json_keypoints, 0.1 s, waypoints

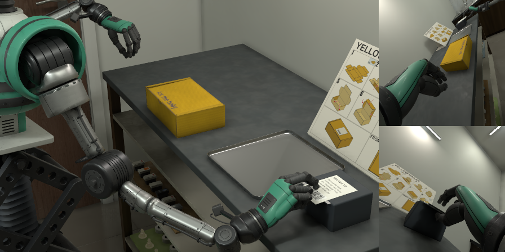R 392 -719 901, 94 -22 -27, 26 -6 96, 25, tips 15 27 124, 24 67 125, 7 67 125, -10 40 66, -22 39 60. L 518 185 957, 12 -32 -94, -31 89 -34, 4, tips 15 -37 124, 21 -56 126, 4 -56 125, -12 -57 122, -27 -59 109. Base. Camera -538 -1496 1679, 55 71 -45, 78 -63 -3
{"right": {"points": [279.8, -693.0, 933.7, 386.3, -717.8, 879.3, 398.3, -720.6, 922.8], "thumb": [14.8, 26.7, 124.2], "index": [24.1, 66.8, 125.2], "middle": [6.8, 67.0, 124.8], "ring": [-10.1, 40.2, 66.4], "little": [-21.6, 39.1, 60.0]}, "left": {"points": [503.0, 223.2, 1069.5, 513.7, 195.6, 952.6, 521.3, 174.1, 960.9], "thumb": [14.9, -36.9, 124.2], "index": [21.3, -56.0, 125.6], "middle": [4.1, -56.5, 125.5], "ring": [-12.2, -57.1, 121.8], "little": [-27.3, -59.0, 109.3]}, "base": [0.0, 0.0, 0.000]}

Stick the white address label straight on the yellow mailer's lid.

{"right": {"points": [278.7, -692.9, 934.2, 386.3, -718.0, 883.7, 396.1, -720.3, 919.3], "thumb": [14.7, 30.8, 124.2], "index": [24.1, 61.7, 125.2], "middle": [6.8, 63.7, 124.8], "little": [-21.4, 39.1, 60.1]}, "left": {"points": [502.5, 223.6, 1069.0, 513.6, 195.3, 952.3, 521.3, 173.2, 961.0], "thumb": [14.9, -37.1, 124.2], "index": [21.4, -55.9, 125.6], "middle": [4.1, -57.0, 124.9], "ring": [-12.2, -57.5, 121.8], "little": [-27.4, -59.2, 109.3]}, "base": [-0.1, 0.0, 0.001]}
